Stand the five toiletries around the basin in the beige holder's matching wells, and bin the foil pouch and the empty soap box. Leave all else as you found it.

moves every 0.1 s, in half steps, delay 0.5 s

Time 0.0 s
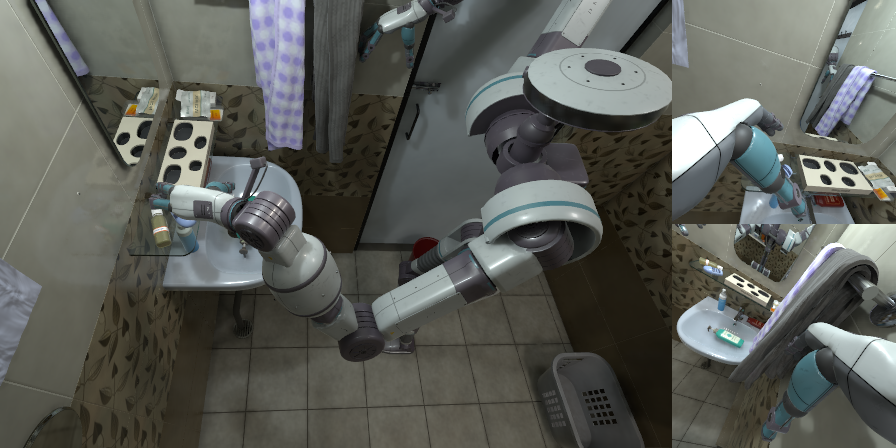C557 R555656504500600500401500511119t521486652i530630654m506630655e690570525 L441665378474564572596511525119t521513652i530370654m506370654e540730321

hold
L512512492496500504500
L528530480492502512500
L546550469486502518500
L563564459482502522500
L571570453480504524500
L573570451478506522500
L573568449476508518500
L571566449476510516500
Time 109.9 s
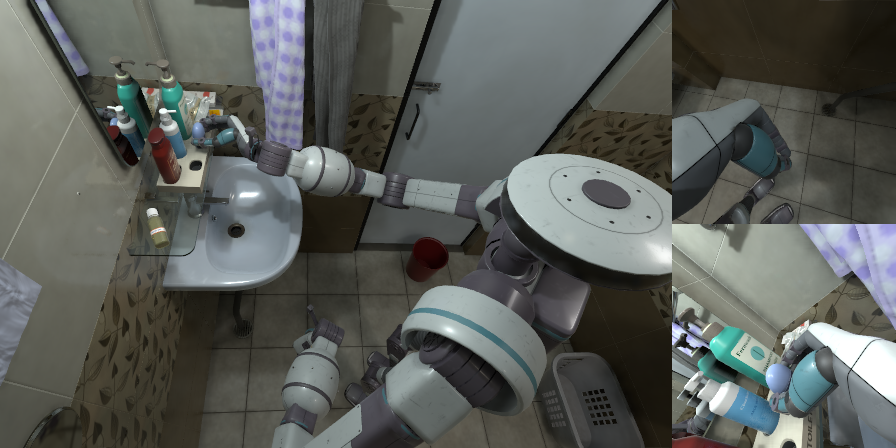C557 R422699453402521495497508600044t524523653i530586654m506589655e578736443 L515843348525584549569449551000t520452653i525436655m509445585e498736236

hold
hold
R498502500498500500500t500515498i499490498m500495499
Rt500501500i500499500m500499500
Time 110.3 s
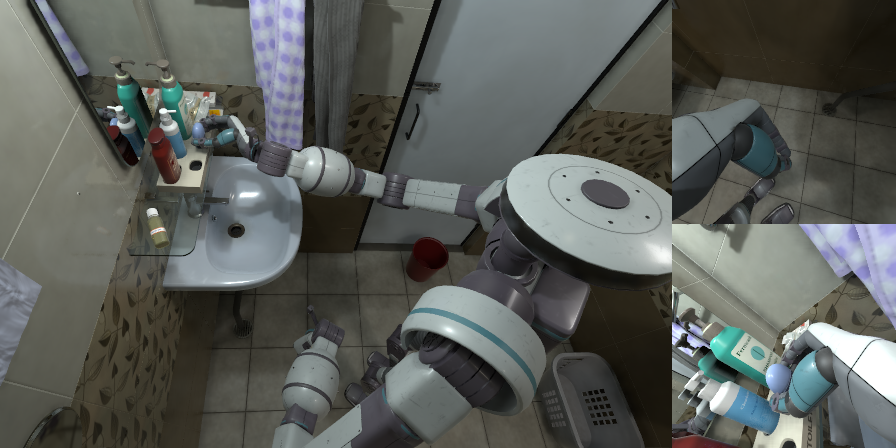C557 R422699453402521495497508600044t523523653i530586654m506589655e578737443 L515843348525584548569449551000t520452653i525436655m509445585e498737236

Rt500499500i500501500m500501500
hold
Rt500500499i500501500m500501500
Rm500501500
Rt500496500i500504500m500504500
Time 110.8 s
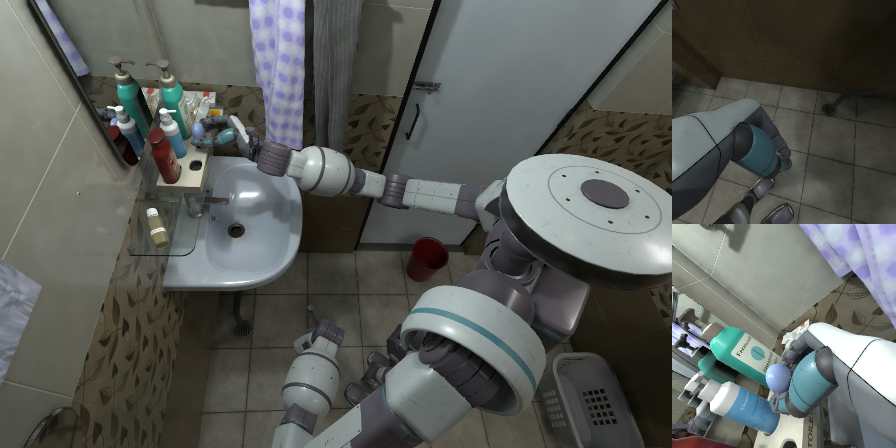C557 R422699453402521495497509600045t523522653i530586655m506589655e578737443 L515843348525584549569449551000t520452653i525436655m509445585e498736236

Rt499493501i500512500m500508500
Rt499490501i500515500m500510500
R500500500m500510500 Lt501498499
Rt499497500
Rm500503500
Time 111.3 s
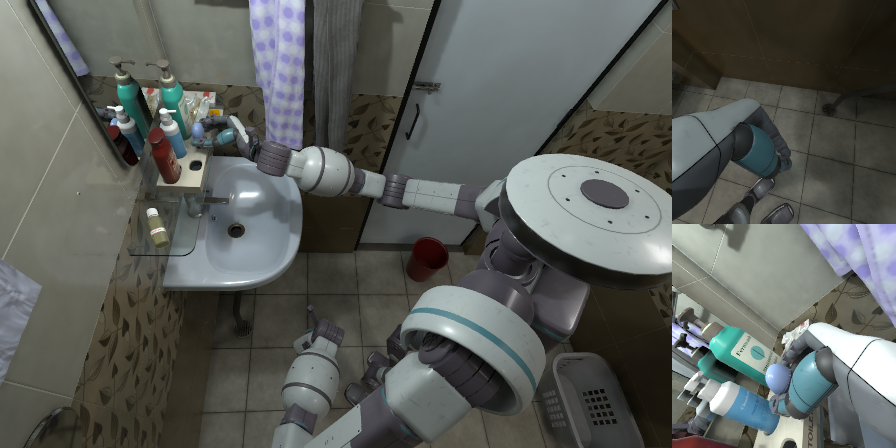C557 R422699453402521495497509600049t523520653i530588655m506591655e577737443 L515843348525584549569449551000t520452653i525436655m509445585e498736236

hold
Rt500501500
hold
R502500500
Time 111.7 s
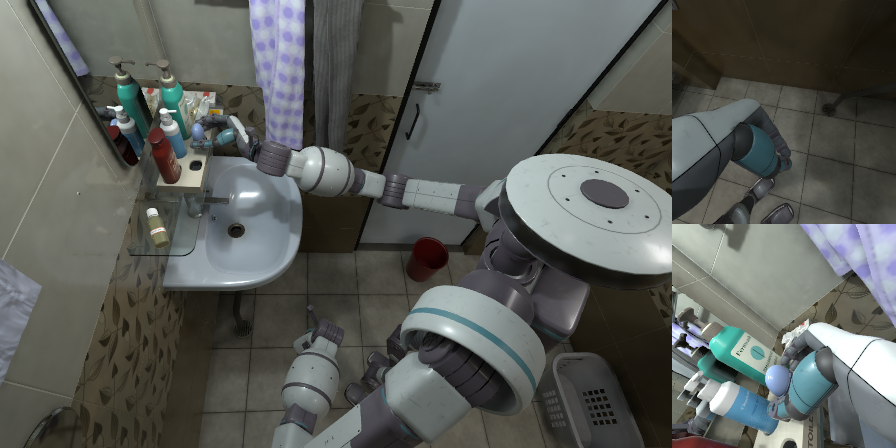C557 R422699453402521495497509600072t522511654i530603655m506603655e577737443 L515842348525584549569449551000t520452653i525436655m509445585e498736236

R504500500
R506500500
R512496500
R528490500
R548482503
R566476505e544506525
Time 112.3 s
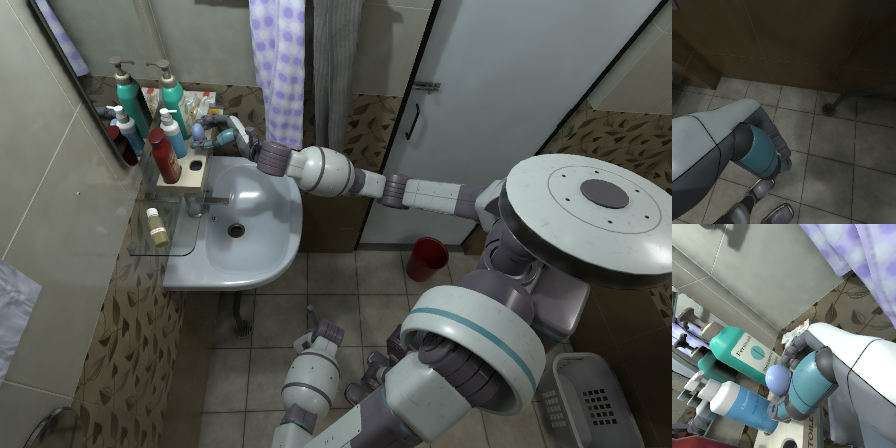C557 R422699453402521495497509600072t521512654i530604655m506604655e578737443 L515843348525584549569449551000t520452653i525436655m509445585e498736236

R570472503e548504529
R560476503e540502523
R540490503
R516494500
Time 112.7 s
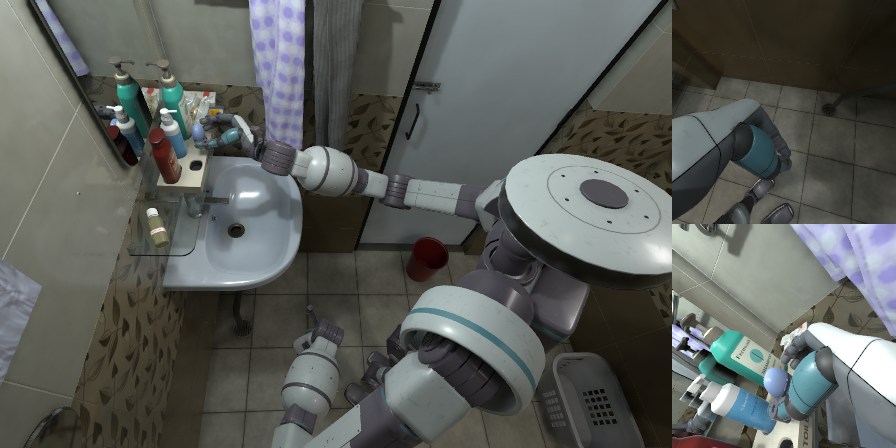C557 R428697453402521495497509600072t521512654i530604655m506604655e582738445 L515843348525584549569449551000t520452653i525436655m509445585e498736236

hold
hold
R500500500
R506500488502498496500t500496500i500504500m500504500
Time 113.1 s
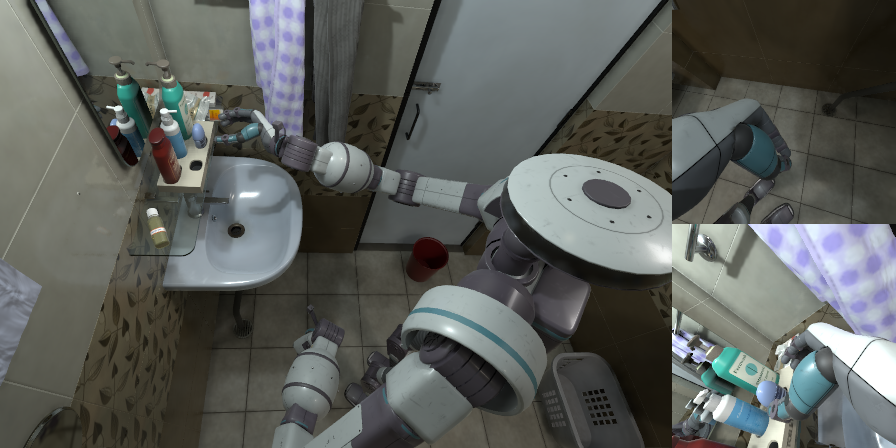C557 R441692454402521495497509600072t521512654i530604655m506604655e590739449 L515842348525584549569449551000t520452653i525436655m509445585e498736236

R514500466504492490500t500493500i500508500m500507500
R523500442508486482500t500490500i500510500m500510500e508486518
R529504424512482476500t500489500i500511500m500511500e508480526
R533504416514478474500t500489500i500510500m500511500e506476526
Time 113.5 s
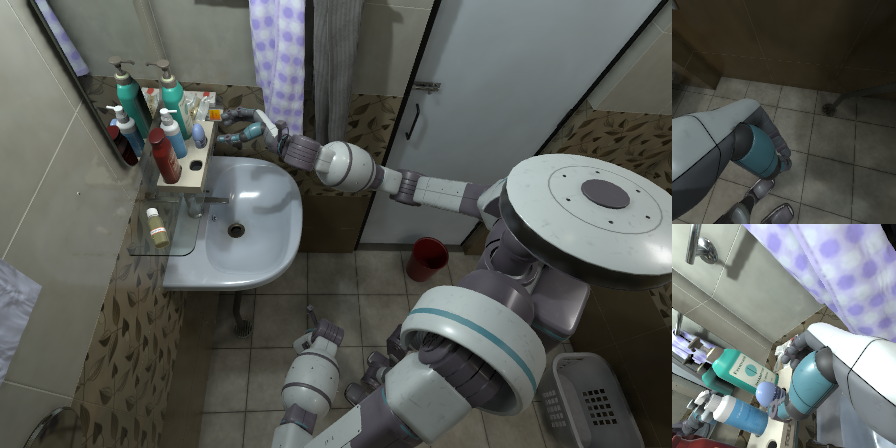C557 R441692454402521495497509600072t521512654i530604655m506604655e591739450 L515843348525584549569449551000t520452653i525436655m509445585e498736236

R533510414514476474500t500489500i500510500m500511500e506476526
R533506418516474476500t500490498i500508499m500510499
R533512422518472476500t500493498i500507498m500508499
R531514426518472478500i500504499e504474524
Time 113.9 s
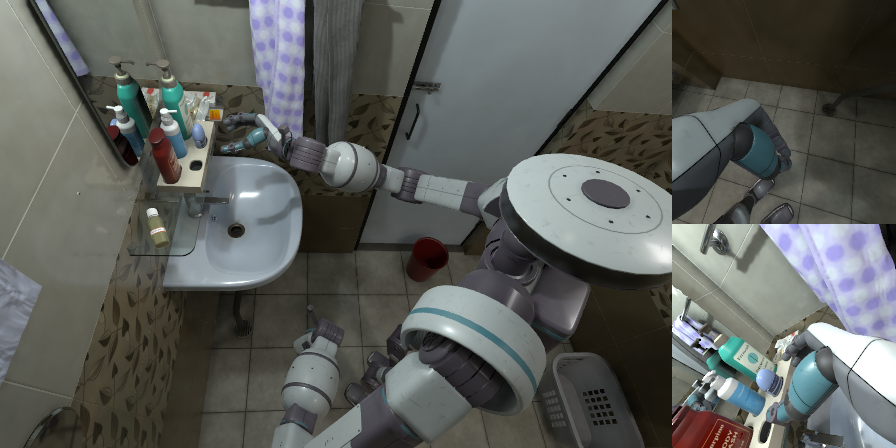C557 R446693443406532488489504599093t521501654i530615655m506615655e592737453 L515842348525584549569449551000t520452653i525436655m509445585e498736236

R529514430520472480500m500502500e504472526
R529516434520470482500e506474524
R529516440520470484500e506476522
R527516444520470486500e508474522
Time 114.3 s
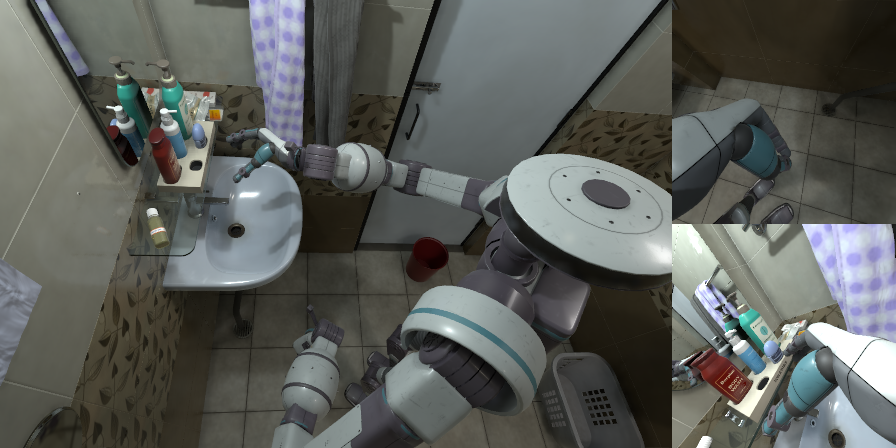C557 R454695425417550477471495596118t521489652i530627654m506628654e593732457 L515843348525584549569449551000t520452653i525436655m509445585e498736236

R525520448520470486500
R523520454520470488500
R523522458520468490500
R522520462522468492500
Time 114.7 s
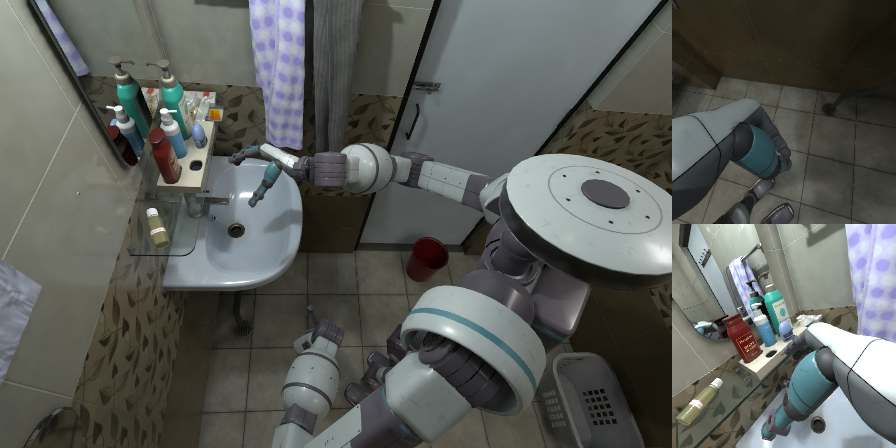C557 R461699410429564470451486586119t521487652i530629654m506630654e593727462 L515843348525584549569449551000t520452653i525436655m509445585e498736236

R520520466522468494500
R516520466520468494500e510472522
R508516470518468494500e504466522
R500510472520468494500e494462520
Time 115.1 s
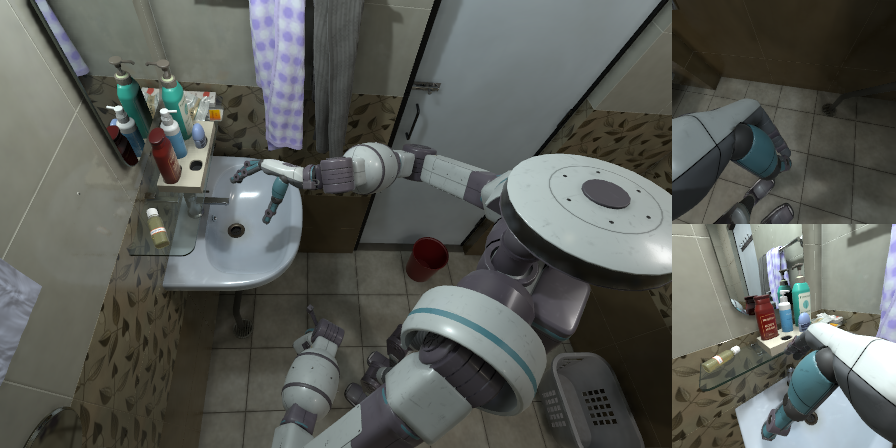C557 R466704399442575467432478570119t521487652i530629654m506630654e595723466 L515843348525584549569449551000t520452653i525436655m509445585e498736236

R494506474520468494500
R486500476518468492500
R476492480518470492500
R464484480518470492500
